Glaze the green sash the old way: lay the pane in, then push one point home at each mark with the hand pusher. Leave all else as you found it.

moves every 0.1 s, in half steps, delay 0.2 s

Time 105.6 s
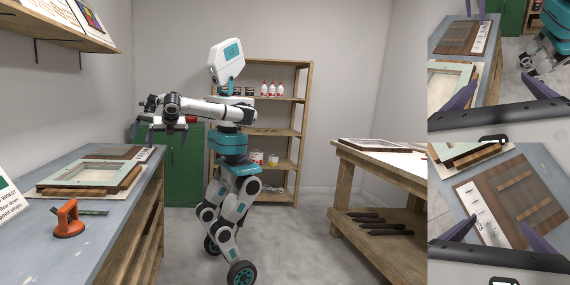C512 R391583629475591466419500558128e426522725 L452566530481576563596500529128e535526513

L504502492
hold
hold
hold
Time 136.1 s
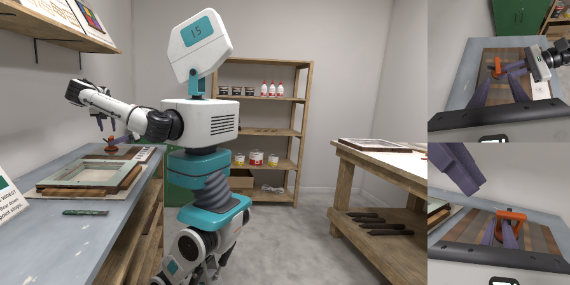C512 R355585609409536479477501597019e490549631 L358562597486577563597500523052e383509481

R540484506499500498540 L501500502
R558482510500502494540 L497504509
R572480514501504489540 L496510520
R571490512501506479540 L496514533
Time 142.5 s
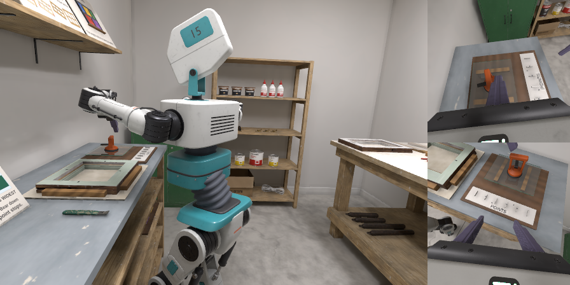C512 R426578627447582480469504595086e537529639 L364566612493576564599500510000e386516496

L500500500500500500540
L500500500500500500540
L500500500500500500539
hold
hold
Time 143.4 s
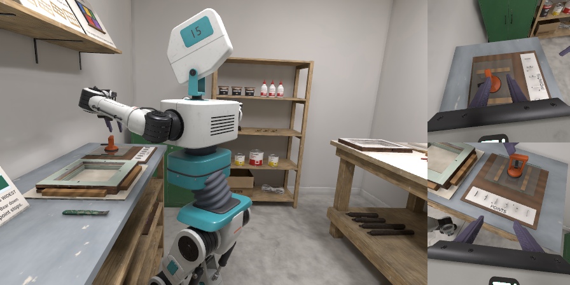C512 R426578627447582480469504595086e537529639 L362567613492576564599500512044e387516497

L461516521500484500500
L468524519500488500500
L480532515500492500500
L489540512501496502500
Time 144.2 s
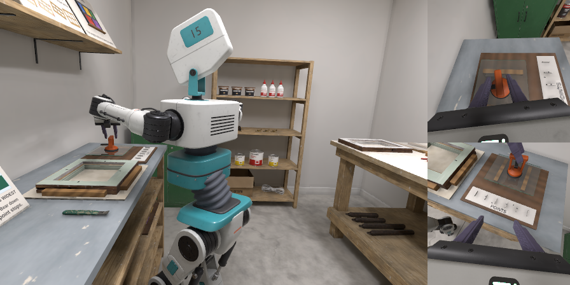C512 R426578627447582480469504595086e537529639 L353579619485577562597500524044e391525507

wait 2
L499500498500500500460
L500500500500500500460
L500500500500500500460
hold
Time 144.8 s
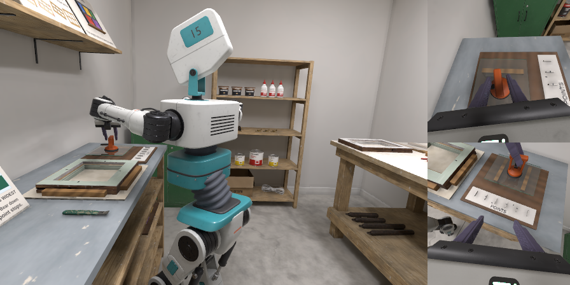C512 R426578627447582480469504595086e537529639 L353580620484576563597500524044e391525507

L500500500500500500474
hold
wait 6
R509498503499494503500 L500492500
R520494508497486505500 L500482500
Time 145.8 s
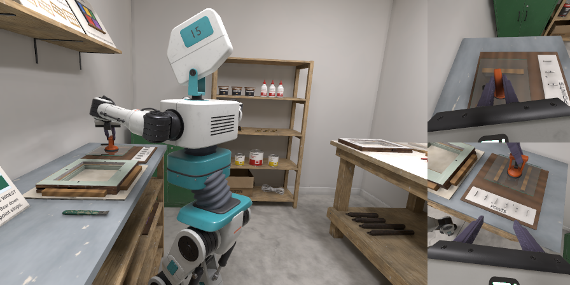C512 R426578627447582480469504595086e537529639 L353580620484576562597500524021e391525507

R530490513497480509500 L500458500
R537486515497476511500 L502438499
R541486516497474511500 L513436489502504499500
R539488517497474509500 L529448480502510499500
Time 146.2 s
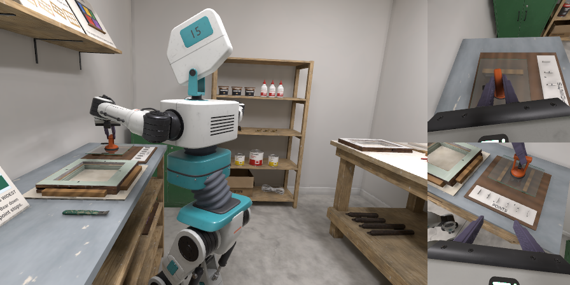C512 R430576629445579472458503591086e543531638 L353575620485577562597500524021e392522508

R539488517497474509500 L548468465501518502500
R538490515497474509500 L567488453501524502500
R533490512497480509500 L576498448500528500500
R524492509498484507500 L577498447499528498500
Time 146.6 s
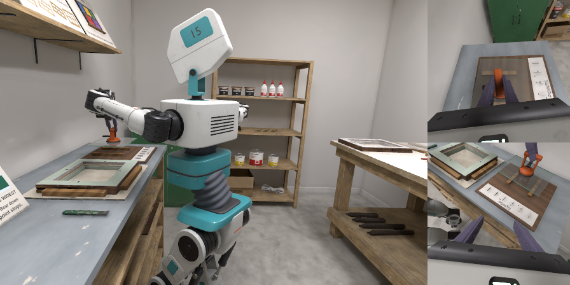C512 R439574633446574459441501580086e547532637 L361566614490577564599501514021e386516496

R513496506 L577498445499528498500e481492443
L577498445500528500500
R502500499500500500500 L575498446500528500500
L577498445499528498500
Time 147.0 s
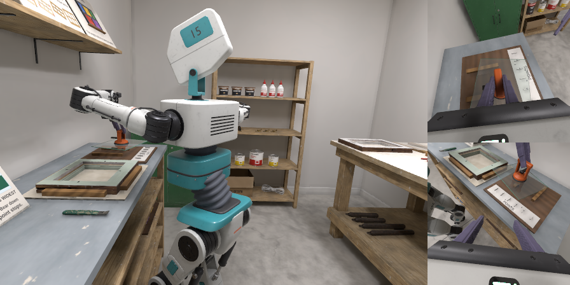C512 R444572635447571453433500574086e548533637 L378566602504577564600501493021e382515482

R500500500 L577498447499528498500
L574500449500526500500
L562498457500522500500
L546498466499518498500
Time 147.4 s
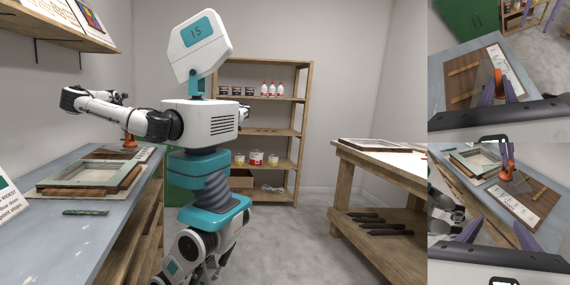C512 R444572635447571453433500574086e548533637 L395566591517577562596501472021e380516473

L525498481
L507498496502502499500
hold
hold
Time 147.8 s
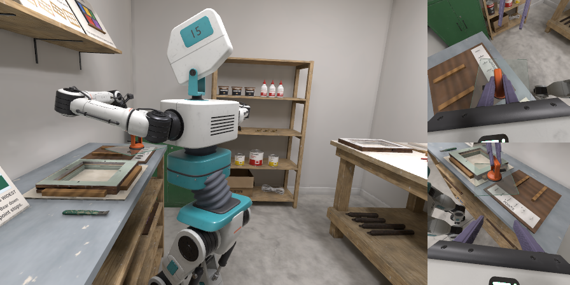C512 R444572635447571453433500574086e548533637 L403567585524577560593500463021e379517469

hold
B500500504
B500500514
B500500528
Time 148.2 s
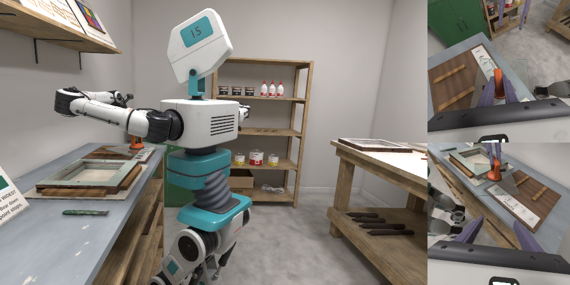C512 R443572635448571453433500574086e547533637 L403567584523576560593500463021e379517469

L499496496 B500500540
R497500497 B501500551
L499496496 B501500560
B501500566
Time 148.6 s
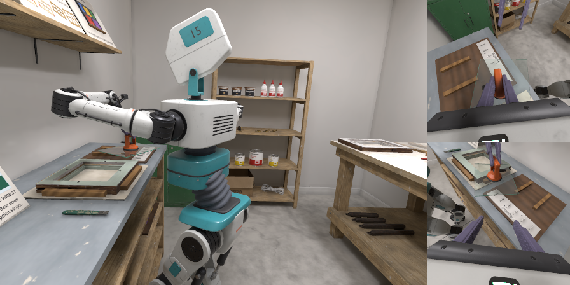C512 R428572627453571447425500566086e532533642 L395567572516576562597500474021e384517455

B500500570
B500500573
B500500573
B501500570
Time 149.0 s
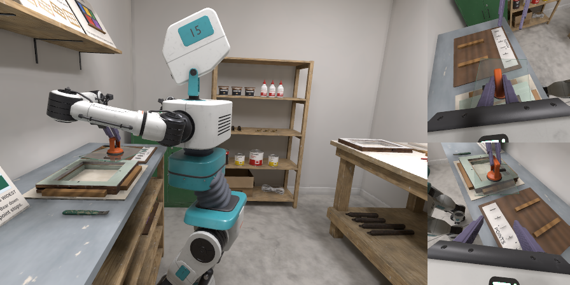C512 R404572609466571438412500548086e501533646 L382567548502576565600500496021e398517431

B501500565
R500498500500500500500 B501500558
B500500549
B500500538
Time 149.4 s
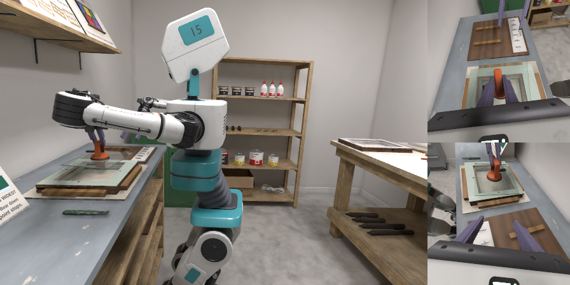C512 R385572587480571432404500529086e472533643 L376567524489576564599500516021e415517413

R503500501 B500500526
R503500503 L501498502 B500500513
L501498504
R501500504 Le499492504
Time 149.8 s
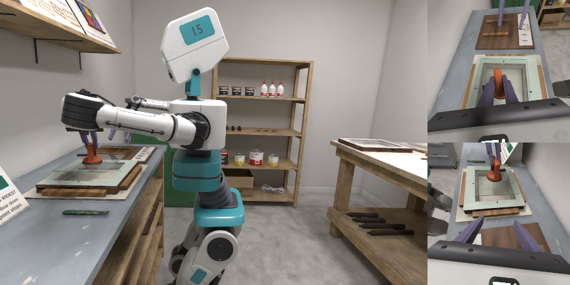C512 R378572577486571431402500521086e461533640 L375567513484576563597500524021e424517406

R501500502
hold
hold
hold
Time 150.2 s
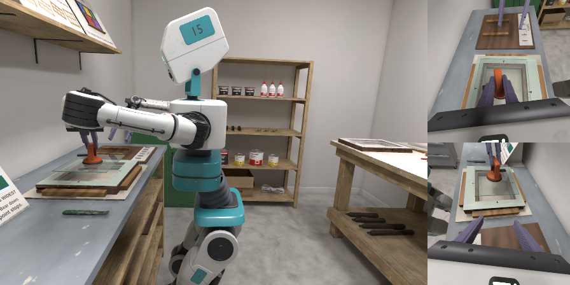C512 R378572578485571431402500521086e461533641 L375567514484576563597500524021e423516406

L502500499
L503514497496500495500
L506528494491500490500
L505526496494500494500
L502516499
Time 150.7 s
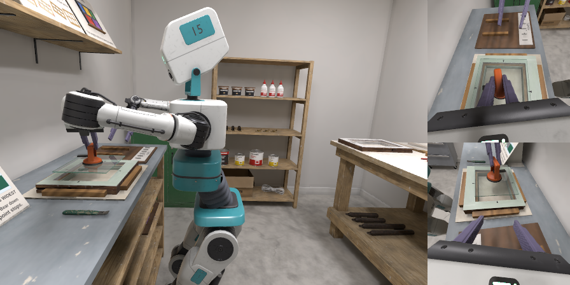C512 R378572578485571431402500521086e461533641 L376569513486578561597498524021e422517408

L502510499
L499510498
L496504501
L494498506
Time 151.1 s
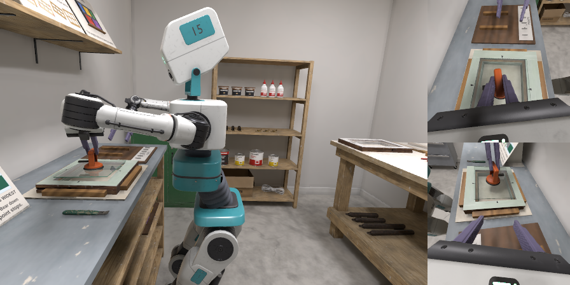C512 R378572578485571431402500521086e461533641 L376574513487580559597497524021e422518408

L494496508
L494498506
L496500501
L502504499503500503500
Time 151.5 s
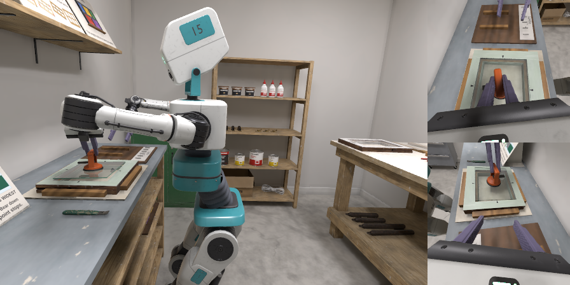C512 R378572578485571431402500521086e461533641 L375574514488580559597497524021e421519409

L503506497504500505500
L503506495503500503500
L503508497503500503500
L503506497503500503500
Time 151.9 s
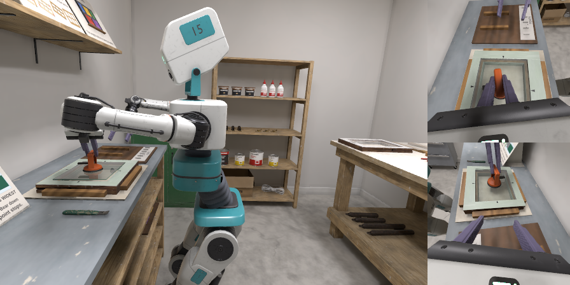C512 R378572578485571431402500521086e461533641 L375576514486578561597499524021e422520408

L503504497503500501500
L503502497
L503504497
L501504497
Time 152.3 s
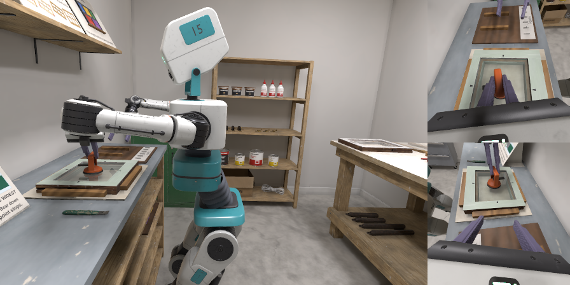C512 R378572578485571431402500521086e461533641 L375578514485577562597500524021e422521406

hold
hold
hold
R497504478496494499500
R493508454494488500500
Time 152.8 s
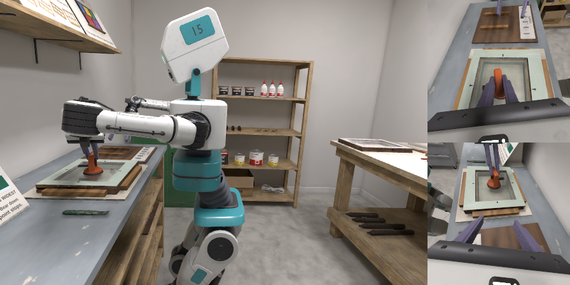C512 R378572578485571431402500521086e461533641 L375578513485577562597500524021e422522406

R490512432490482501500
R488514418487478500500
R487518409487478500500
R487516409485478501500
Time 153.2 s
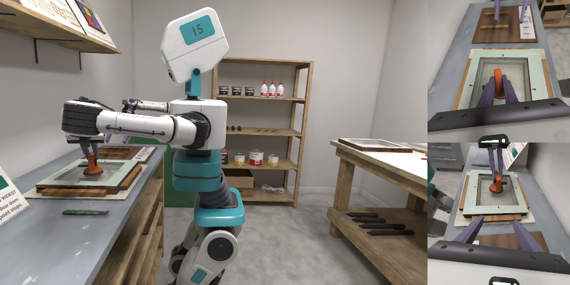C512 R377574566493566425401501510086e452535637 L375578513485577562597500524021e422522406

R488516411485476501500
R488516411485476501500e434518452
R488516411485478501500e434520446
R488518413487480500500e439522442
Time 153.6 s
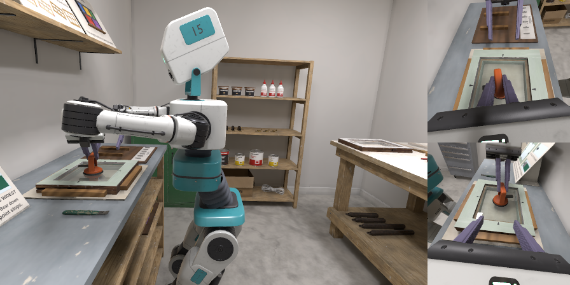C512 R374578546508558419400501491086e437539627 L375578513485577562597500524021e422522406

R493522422489484499500e454520450
R502524434494490500500e469522462
R507528445498496501500e484516478
R509528451
